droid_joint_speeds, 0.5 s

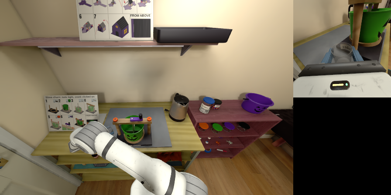R joints -65 67 75 -61 97 -34, 466 405 64, 58 -78 -21, -80 -60 0, 56. Torso joints 544. Base. Camera 10 146 728, 79 -3 -61, -4 -100 0

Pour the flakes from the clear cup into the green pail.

[0.00, 0.04, -0.03, 0.00, 0.00, 0.01, 0.31, 0.000, 0.000, 0.000, 0.000]
